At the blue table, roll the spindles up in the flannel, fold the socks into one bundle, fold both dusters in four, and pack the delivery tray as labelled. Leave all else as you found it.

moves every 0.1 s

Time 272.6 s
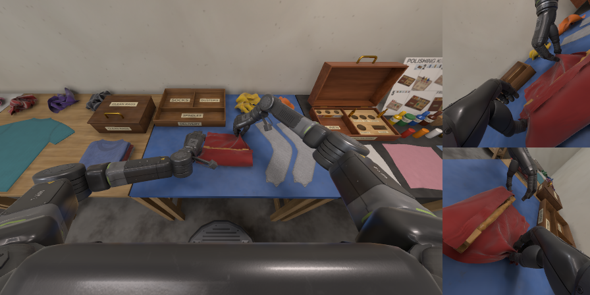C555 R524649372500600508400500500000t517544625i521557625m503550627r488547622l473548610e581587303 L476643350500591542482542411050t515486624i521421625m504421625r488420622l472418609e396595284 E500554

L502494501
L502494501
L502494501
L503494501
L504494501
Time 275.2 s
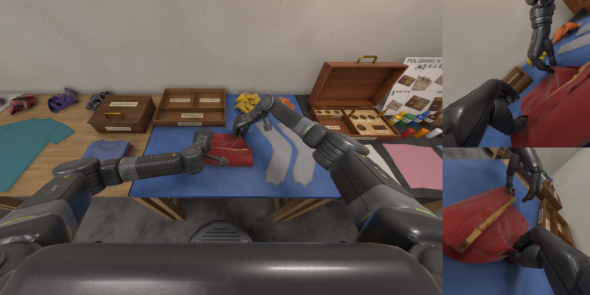C555 R524649372500600508400500500000t517544625i521557625m503550627r488547622l473548610e581587303 L485638351500591542482542411041t515481624i521426625m504425625r488425622l472425609e404596289 E500554

L499500495t500496500i500505500m500504500r500505500l500506500
L500500496i500505500m500504500r500505500l500505500
L500501496t500497500i500505500m500504500r500505500l500505500
L500501496t499497500i500505500m500504500r500505500l500505500
L499500496t499496500i500505500m500504500r500505500l500505500
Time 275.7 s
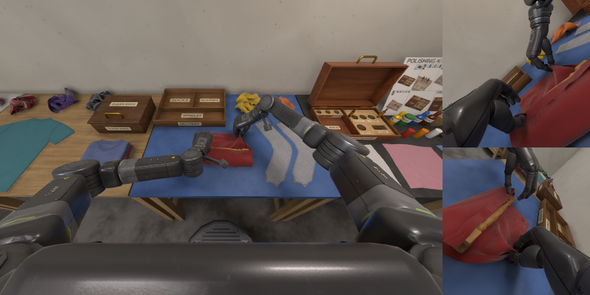C555 R524649372500600508400500500000t517544625i521557625m503550627r488547622l473548610e581587303 L485639349500591542482542411029t515477624i521434625m505432625r488433622l472433609e403597288 E500554

L499500496t500496500i500505500m499504500r500505500l500505500
L499501496t500496500i500505500m499504500r500505500l500505500
L499501496t500496500i500505500m500504500r500505500l501505500
L499501496t500496500i500505500m500504500r500505500l501505500
L499500496t500496500i500505500m500504500r500505500l500505500
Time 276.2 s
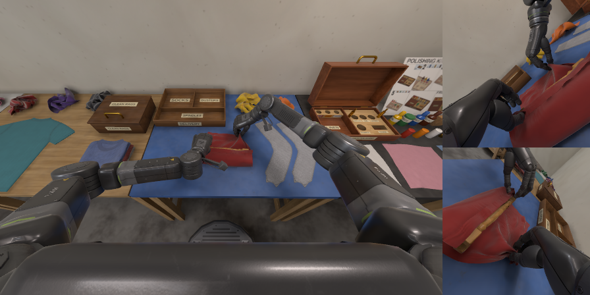C555 R524649372500600508400500500000t517544625i521557625m503550627r488547622l473548610e581587303 L484640348500591542482542411017t515471624i521441625m504438625r488441622l473441609e403598287 E500554

L499500495t500496500i500505500m500504500r500505500l500505500
L500500496t500496500i500505500m500504500r500505500l500505500
L500500497t500496500i500506500m500504500r500505500l500505500
Lt500496500i500506499m500504500r500505500l500505500
Lt500495500i500506499m500504500r500506500l500505500
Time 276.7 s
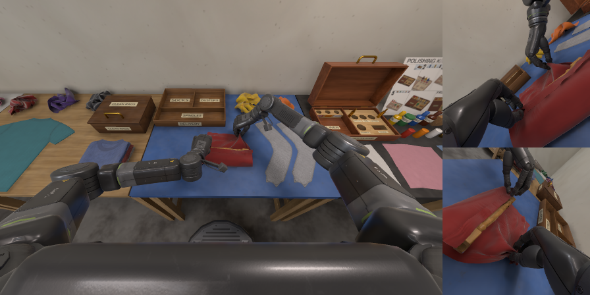C555 R524649372500600508400500500000t517544625i521557625m503550627r488547622l473548610e581587303 L484641346500591542482542411003t515465624i521450625m504444625r488449622l472449609e402598286 E500554

Lt500495500i500505499m500505500r500505500
Lt500495500m500505500
Lt500494500m500505500
Lt500493500m500505500
Lt500495500m500506500
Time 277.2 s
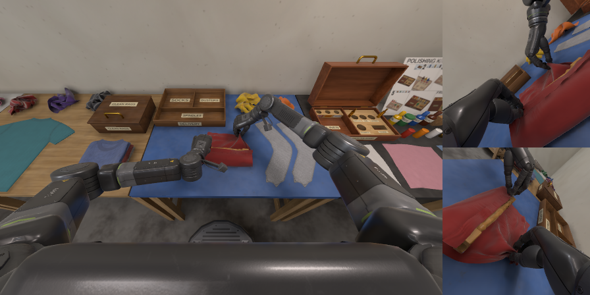C555 R524649372500600508400500500000t517544625i521557625m503550627r488547622l473548610e581587303 L484641346500591542482542411000t515462626i522450626m504449626r488453622l472451609e402598286 E500554

Lt501490497i499506498m500503499
Lt501482494i499510496m501505497
Lt502477491i498513495m501506496
hold
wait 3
L499497499
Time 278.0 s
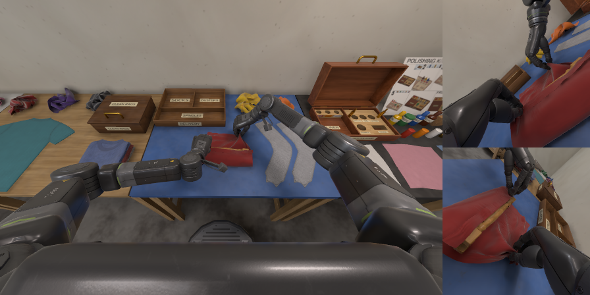C555 R524649372500600508400500500000t517544625i521557625m503550627r488547622l473548610e581587303 L484640346500591542482542411000t514460625i520449626m504450626r488453622l472451609e402598286 E500554

L497495500499500499500
L496494500498500499500
L496494500
L497494499499500500500
L497494499498500500500
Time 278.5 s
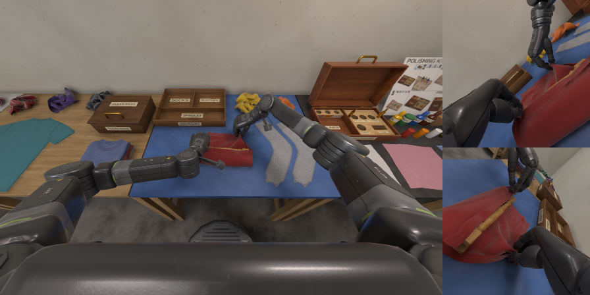C555 R524649372500600508400500500000t517544625i521557625m503550627r488547622l473548610e581587303 L482638346501592540482539410000t514460625i520449626m504451626r488453622l472451609e400596286 E500554

L496495500
L496495501498500500500e497493503
L497494501e497493503
L496494501498500500500e498494502
L496495501e497495501
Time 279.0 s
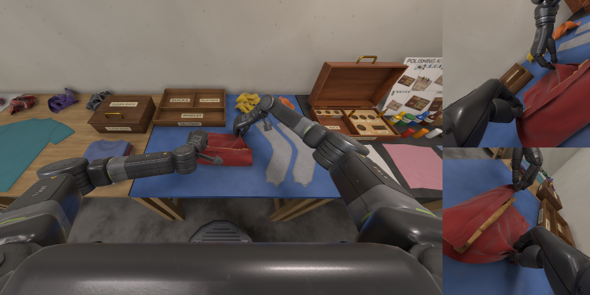C555 R524649372500600508400500500000t517544625i521557625m503550627r488547622l473548610e581587303 L480636347501593537482536408000t515460625i520449626m504451626r488453622l472451609e399594287 E500554

L496495501498500500500
L496495501498500500500
L496495501498500500500
L496495502
L496495502498500500500
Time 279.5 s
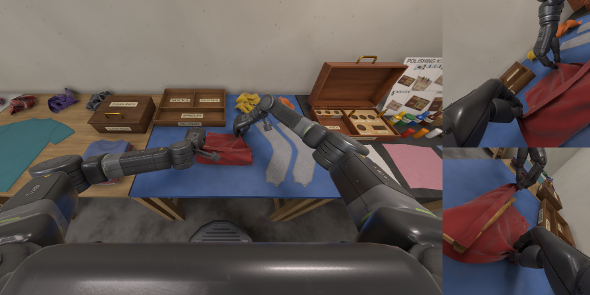C555 R524649372500600508400500500000t517544625i521557625m503550627r488547622l473548610e581587303 L478634348501594534482533407000t515459625i520449626m504451626r488453622l472451609e397591287 E500554

L496495502
L496495501498500500500
L497497501
L499498500
hold
hold
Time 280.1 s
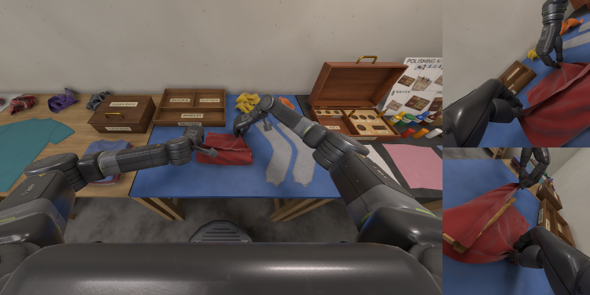C555 R524649372500600508400500500000t517544625i521557625m503550627r488547622l473548610e581587303 L477633349501595531482531407000t515459625i520449626m504451626r488453622l472451609e396589287 E500554

L500499499
hold
L500499499499500500500
L500499500497500501500
L500498501495500501500
L499498502493500500500
L499498503492499500500
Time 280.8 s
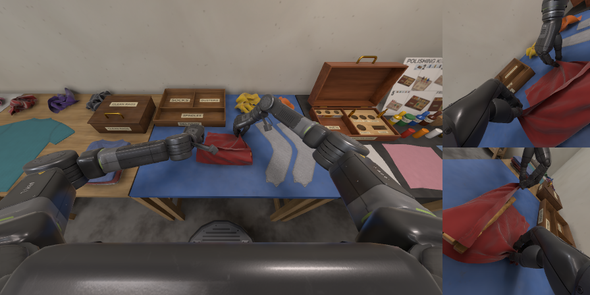C555 R524649372500600508400500500000t517544625i521557625m503550627r488547622l473548610e581587303 L476632350501597525482524405000t515459625i520449626m504450626r488453622l472451609e396588289 E500554

L499498503490500500500
L500498503489500501500
L499499504488500501500
L499500504488500500500
L499500504488500500500e506490510
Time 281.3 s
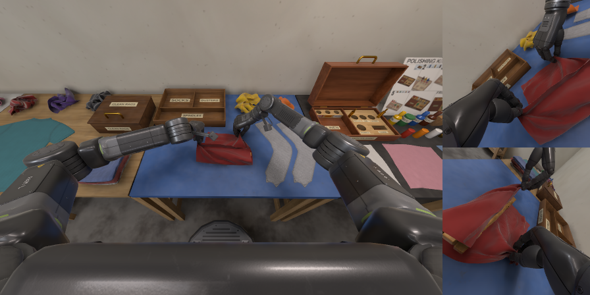C555 R524649372500600508400500500000t517544625i521557625m503550627r488547622l473548610e581587303 L476633351500600504482504402000t515460625i520448626m504450626r488453622l472451609e398584293 E500554

L499500504488500500500
L499500504488500500500
L500501504488500500500
L500502504488500500500
L499503505488500501500
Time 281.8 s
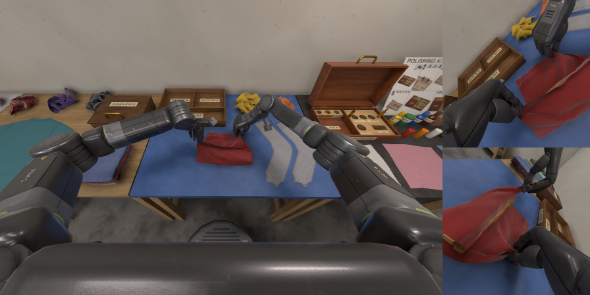C555 R524649372500600508400500501000t517544625i521557625m503550627r488547622l473548610e581587303 L475634353500598481482482403000t514459625i520449626m504451625r488453622l472451609e402580298 E500554

L500503504488500501500
L500503504488500500500
L500503504488500500500
L499504504490500500500
L500505503492500500500
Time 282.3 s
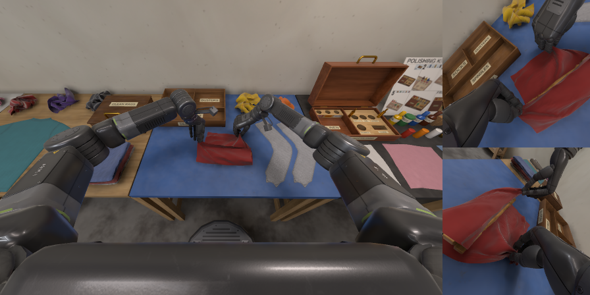C555 R524649372500600508400500500000t517544625i521557625m503550627r488547622l473548610e581587303 L475636355499592461482461410000t514458625i520449626m504451625r488453622l472451609e409579302 E500554

L500505502493500500500
L500505502494500500500
L500505502494500500500
L500505502494500500500
L500503501495500500500
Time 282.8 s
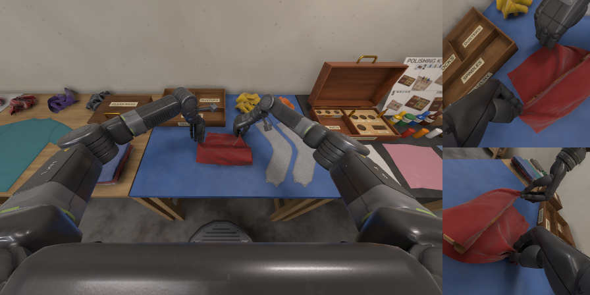C555 R524649372500600508400500500000t517544625i521557625m503550627r488547622l473548610e581587303 L475639356500586449482450415000t514458625i520449626m504451625r488453622l472451609e414580304 E500554

L500502500497500500500
hold
hold
hold
hold
L499500500499500501500
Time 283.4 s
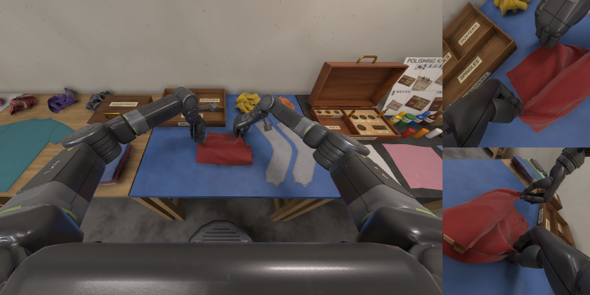C555 R524649372500600508400500500000t517544625i521557625m503550627r488547622l473548610e581587303 L475640356500585447482448417000t514458625i520449626m504451625r488453622l472451609e415580304 E500554

L499502501497500501500
L500503502495500500500
L499504502494500500500
L499504502494500500500
L499504502494500500500
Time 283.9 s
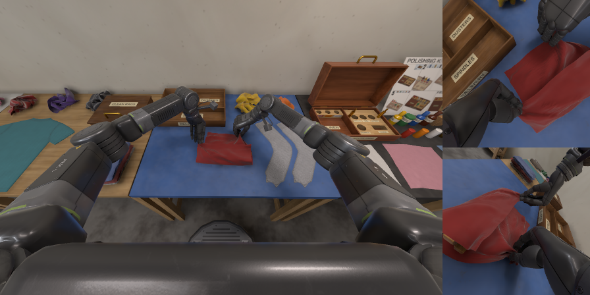C555 R524649372500600508400500500000t517544625i521557625m503550627r488547622l473548610e581587303 L475642357499580440482440422000t514458625i520449626m504451625r488453622l472451609e420581306 E500554

L499505502494500500500
L499505501495500500500
L499505500495500500500
L499505500495500500500
L500505500495500500500
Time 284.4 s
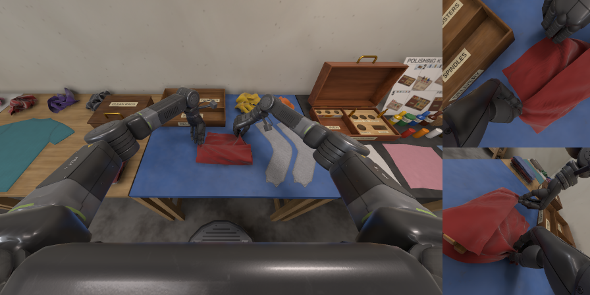C555 R524649372500600508400500500000t517544625i521557625m503550627r488547622l473548610e581587303 L474645358499573431482432428000t514458625i520449626m504451625r488453622l472451609e428581308 E500554

L499505500496500500500
L499505500496500501500
L499505499496500501500
L500503499497500500500
hold
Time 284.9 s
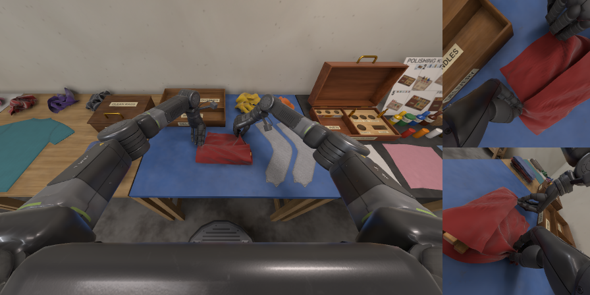C555 R524649372500600508400500500000t517544625i521557625m503550627r488547622l473548610e581587303 L474648358499567426483427434000t514458625i520449626m504451625r488453622l472451609e434581309 E500554

hold
hold
L499498499t502484494i500512495m501503498r500499500l500498500
L499497499t501497498i501500499m500493500r499490501l498491501
L499496499t500513500i500486500m500484500r499480500l499480501
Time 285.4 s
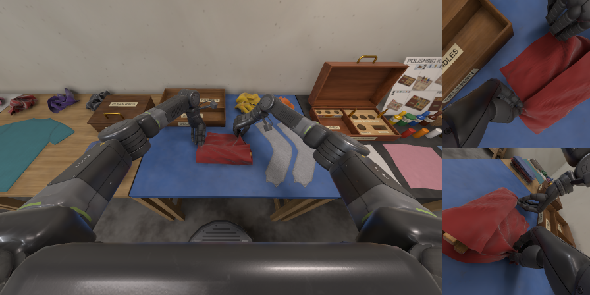C555 R524649372500600508400500500000t517544625i521557625m503550627r488547622l473548610e581587303 L474647358499567426483427434000t515458624i522447626m504448625r487448622l471446610e435581309 E500554

L499496499501500499500t500521500i499481499m500480500r499478500l500479500
L500497499t501523500i499482499m500485499r501484500
L500497499t500512500m500490500r501492499l501493499
Li500496500l501496499
Ll501497500
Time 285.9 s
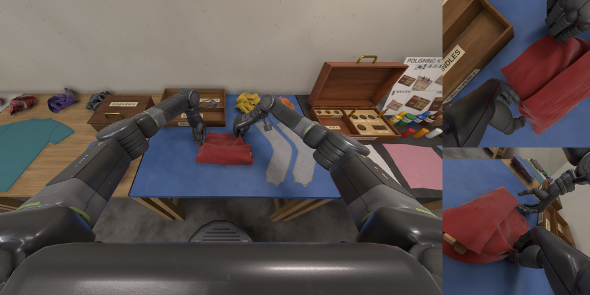C555 R524649372500600508400500500000t517544625i521557625m503550627r488547622l473548610e581587303 L474646358500568426482428433036t515479624i521428625m504428625r488428621l472427609e433581309 E500554

Lt500499500r500499500
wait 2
L499498502502500501500
L498497506504499501500
L499495511506498502500
L500495513508498502500
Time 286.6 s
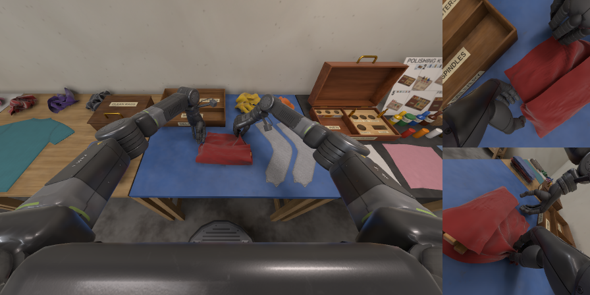C555 R524649372500600508400500500000t517544625i521557625m503550627r488547622l473548610e581587303 L474646361500571430484431430036t515478624i521428625m504428625r488427621l473425609e433580309 E500554

L502496510510497502500e493495501
L503497506512496502500
L504497504513496503500
L505497504513495503500
L506497504513495502500
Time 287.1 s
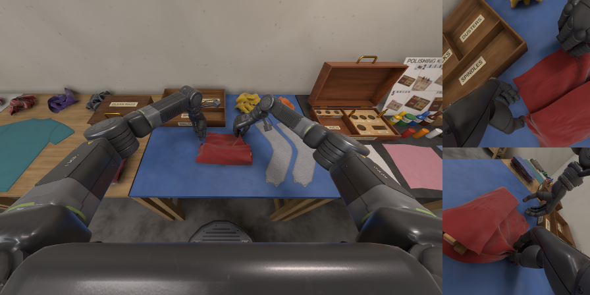C555 R524649372500600508400500500000t517544625i521557625m503550627r488547622l473548610e581587303 L476645366500585447493447416036t515478624i521428625m504428625r488427621l473425609e427579309 E500554

L506498504513495502500
L506499504513495503500
L507499504513495503500
L508500504513495502500
L508502504513495501500
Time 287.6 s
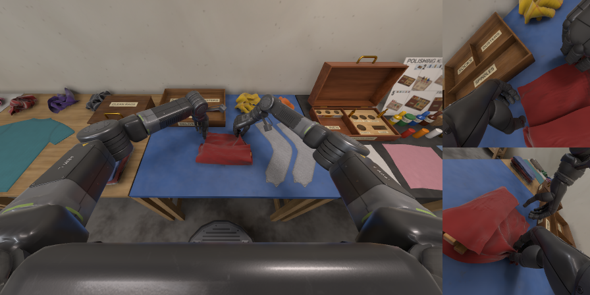C555 R524649372500600508400500500000t517544625i521557625m503550627r488547622l473548610e581587303 L479645370500595469503469405036t515478624i521428625m504428625r488427621l473425609e423580307 E500554

L509503505513495501500
L509503505513494501500
L509504503513494501500
L507505502512495501500e504505499
L506507502509496500500e506505500
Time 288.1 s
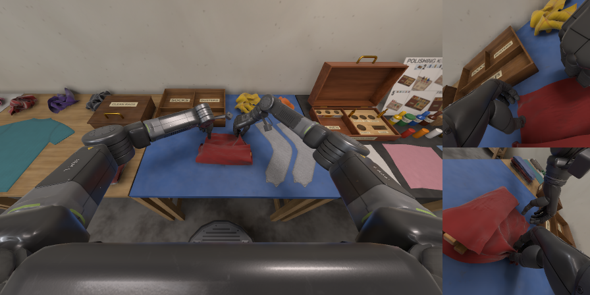C555 R524649372500600508400500500000t517544625i521557625m503550627r488547622l473548610e581587303 L484648374500600491513492401036t515478624i521428625m504428625r488427621l473425609e424583306 E500554

L506509503507497500500
L504510502505498500500
L503508500503499500500
L501504499502500500500
L500500499501500500500
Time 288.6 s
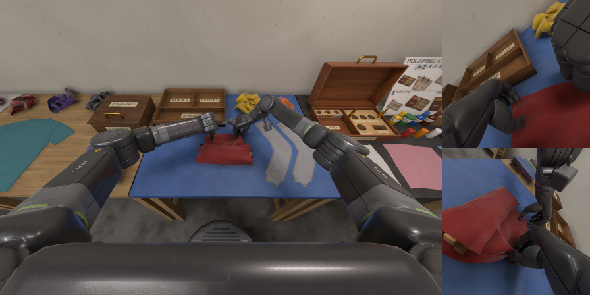C555 R524649372500600508400500500000t517544625i521557625m503550627r488547622l473548610e581587303 L486653375500600500516500401036t515478624i521428625m504428625r488427621l473425609e426586305 E500554

hold
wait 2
L500500499
L499502499
L499503499
L499503499
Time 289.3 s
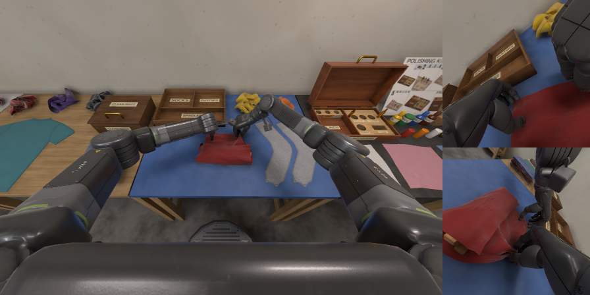C555 R524649372500600508400500500000t517544625i521557625m503550627r488547622l473548610e581587303 L486653375500600500517500401036t515478624i521428625m504428625r488427621l473425609e427586306 E500554

hold
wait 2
L499503498t500495500i500504500m500504500r500505500l500504500
L500503497
L500503496i500504500m500504500l500504500
L499503495t500496500i500504500m500504500r500505500l500505500
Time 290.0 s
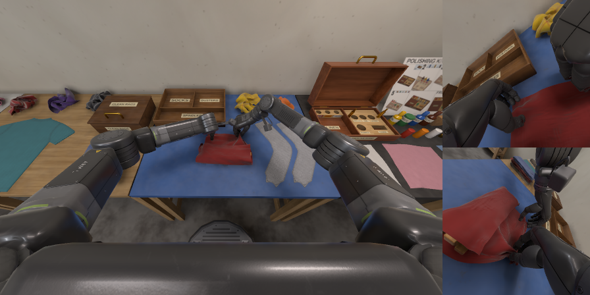C555 R524649372500600508400500500000t517544625i521557625m503550627r488547622l473548610e581587303 L486653375500600500517500401029t514475624i521431625m504432625r488432621l472429609e427587306 E500554

L499503495t501496500i500504500m500504500l500505500
L499503495i500504500m500504500r500505500l500505500
L499503495t500496500i500504500m500504500r500505500l500505500
L499503495t500496500i500504500m500504500r500505500l500506500
L500503495i500504500m500504500r500505500l500506500
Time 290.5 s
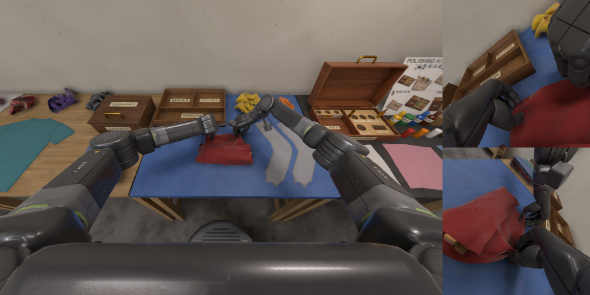C555 R524649372500600508400500500000t517544625i521557625m503550627r488547622l473548610e581587303 L486653374500600500516500401019t515471624i521436625m504437625r488438621l472436609e426587305 E500554

L500503495t500496500i500504500m500504500r500505500l500506500
L500503495t500496500i500504500m500504500r500505500l500506500
L499503495i500504500m500504500r500505500l500506500
L499503494t500496500i500504500m500504500r500505500l500506500
Lt500496500i500504500m500504500r500505500l501506500
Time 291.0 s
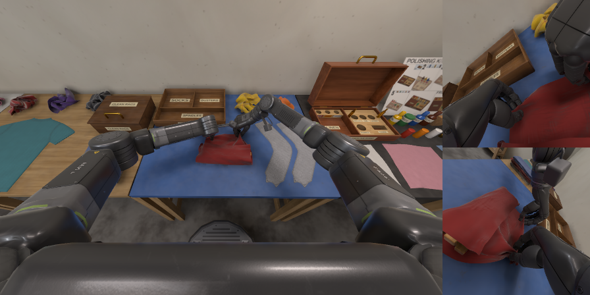C555 R524649372500600508400500500000t517544625i521557625m503550627r488547622l473548610e581587303 L487653372500600500517500401006t515464624i521443625m504444625r488447622l472446610e425587305 E500554

L500503495t500497500i500504500m500504500r500505500
Lt500496500i500505500m500504500r500505500
L499504497t500496500i500505500m500505500
Lt500496500i500505499m500504500
Lt500495500i500506499m500505500
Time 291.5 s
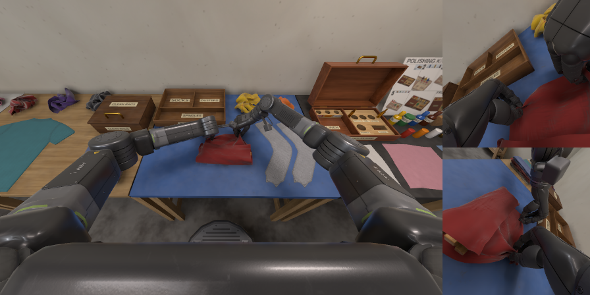C555 R524649372500600508400500500000t517544625i521557625m503550627r488547622l473548610e581587303 L487653372500600501517501401000t515462625i521448626m504450625r488453622l473451610e425587305 E500554

Lt500494498i500504498m500501499
Lt501486495i499509497m501504498
Lt502478491i498513495m501506497
Lt502477491i498514495
L499503497
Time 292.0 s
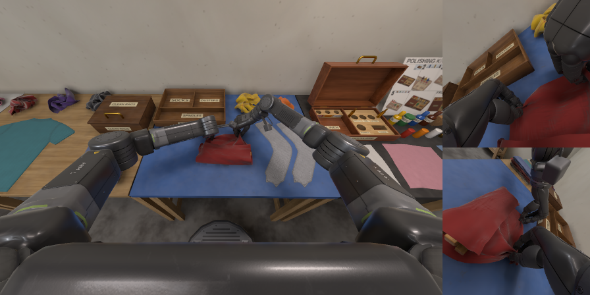C555 R524649372500600508400500500000t517544625i521557625m503550627r488547622l473548610e581587304 L487653372500600500517500401000t515461625i521448626m504451625r488453622l473451610e425587305 E500554

R499498498501500500500 L499501497m500506497
L499499496
R499497497501500500500 L499497496500501500500
R499497497501500500500 L499495496i499514494
R499497496502500500500 L499493497501501500500
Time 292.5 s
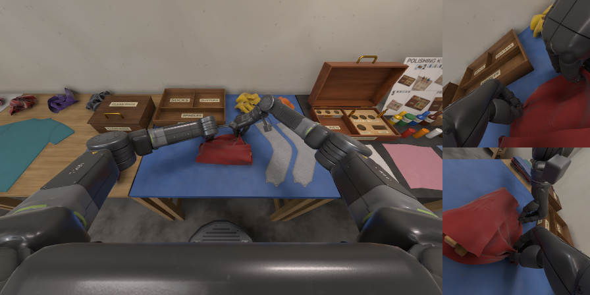C555 R524648371500600510400500500000t517544625i521557625m503550627r488547622l473548610e582587302 L487652370500600500516500401000t515461625i521448626m504452625r488453622l473451610e424587304 E500554

R499497496502500500500 L499493497502501500500
R499496496503500500500 L499493496502501500500
R499495496503500500500 L499493496502501500500t502477491
R500495495503500500500 L499494496502501500500
R499496495503500500500 L499494496502501500500i499515494
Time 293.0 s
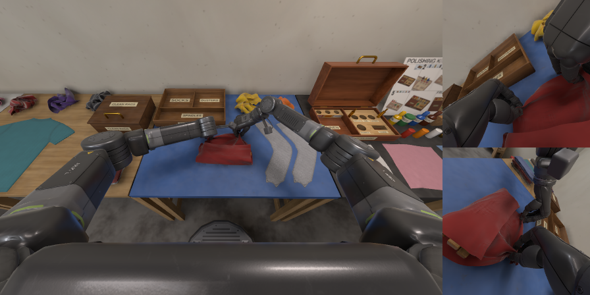C555 R524646370500599515400500501000t517544625i521557625m503550627r488547622l473548610e587587301 L486649369500600504514504401000t515460625i521447626m504451625r488453622l473451610e421586304 E500554

R498496495503500500500 L499494496502502500500
R499495495503500500500 L499494496m501506497
R499495495503500500500 L499494496502501500500
R499496494504500500500 L499494496502501500500
R499496494504500500500 L499495496502501500500
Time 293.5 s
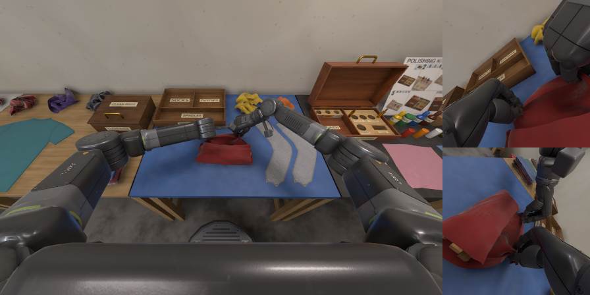C555 R523645368500598521400500501000t517544625i521557625m503550627r488547622l473548610e591587298 L486646368500600507511507401000t515460625i521447626m504451625r488453622l473451610e419586303 E500554

R499496494504500500500 L499495495502501500500
R499495494504500500500 L499495495503502500500
R499495494504500500500 L498495495
R498495493504500500500 L498495495502501500500
R499496493504500500500 L498495495503501500500
